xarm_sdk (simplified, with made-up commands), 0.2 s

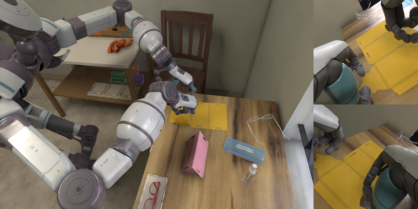R 776 5 786, -9 16 -98, 97 22 -6, 0, tips 24 48 133, 28 64 135, 9 55 85. L 775 153 773, 0 -6 -100, -98 21 -1, 14, tips 24 -34 133, 26 -83 135, 9 -54 93. Base. Camera 766 -667 1548, -12 69 -71, 99 8 -10
right.set_servo_cartesian([775.8, 5.1, 786.2, -176.5, -9.9, 102.1])
right.set_gripper_position(0)
right.move_thumb(23.9, 47.5, 133.0)
right.move_index(27.8, 64.5, 135.3)
right.move_middle(8.7, 54.8, 85.0)
left.set_servo_cartesian([774.9, 152.5, 773.2, -179.2, -3.2, -102.4])
left.set_gripper_position(102)
left.move_thumb(23.9, -34.1, 133.3)
left.move_index(25.5, -83.2, 135.3)
left.move_middle(8.5, -54.4, 92.5)
base.move(0.0, 0.0, 0.0)

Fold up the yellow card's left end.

right.set_servo_cartesian([779.0, 10.9, 779.5, -174.3, -13.3, 110.1])
right.move_thumb(24.9, 48.5, 132.5)
right.move_index(27.9, 63.6, 134.9)
right.move_middle(8.7, 54.8, 85.2)
left.set_servo_cartesian([776.8, 168.1, 768.1, -178.0, -0.4, -97.5])
left.set_gripper_position(105)
left.move_thumb(23.8, -34.0, 133.3)
left.move_index(25.0, -83.4, 135.4)
left.move_middle(8.7, -54.5, 92.9)
